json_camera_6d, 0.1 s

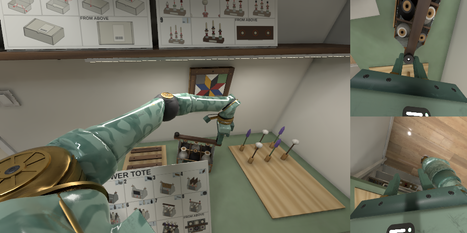R 517 459 77, 2 83 55, -73 39 -56, 48. L 229 121 643, 0 83 56, 21 -55 81, 26. Base. Head 42 34. Camera 1464, 0 -83 -56
{"right": {"position": [0.517, 0.459, 0.077], "rotation": [0.685, 0.388, -0.617, -0.728, 0.391, -0.562], "gripper": 0.048}, "left": {"position": [0.229, 0.121, 0.643], "rotation": [-0.978, -0.116, 0.175, 0.210, -0.548, 0.809], "gripper": 0.026}, "base": [0.000, 0.000, 0.000], "head": [0.734, 0.594]}

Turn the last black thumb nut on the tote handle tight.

{"right": {"position": [0.516, 0.459, 0.076], "rotation": [0.685, 0.387, -0.617, -0.728, 0.392, -0.562], "gripper": 0.049}, "left": {"position": [0.229, 0.120, 0.643], "rotation": [-0.770, -0.356, 0.529, 0.638, -0.432, 0.638], "gripper": 0.000}, "base": [0.000, 0.000, 0.000], "head": [0.734, 0.594]}
